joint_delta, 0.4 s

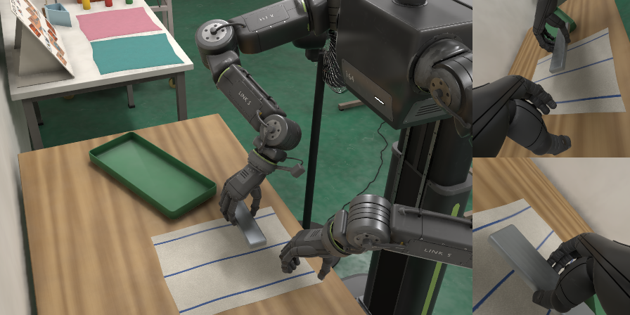R joints 77 16 -110 114 31 -80 103, 422 39 81, 0 0 -100, 99 16 0, 34, tips 13 16 105, 18 64 105, 4 62 106, -10 59 102, -23 58 92. L joints -11 61 -2 127 75 -62 -25, 377 253 113, 1 -2 -100, -57 82 -2, 40, tips 13 -13 105, 18 -65 105, 3 -66 105, -10 -66 102, -23 -68 92. Torso joints 783. Base. Camera 757 861 860, -30 -76 -58, -93 36 0

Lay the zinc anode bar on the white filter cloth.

R469403439371477558547485t502534488i499481495m500489497r500495499l500500500 L500499499502498500502501t500500500i500500500m500500500r500500500l500500500 B500500500
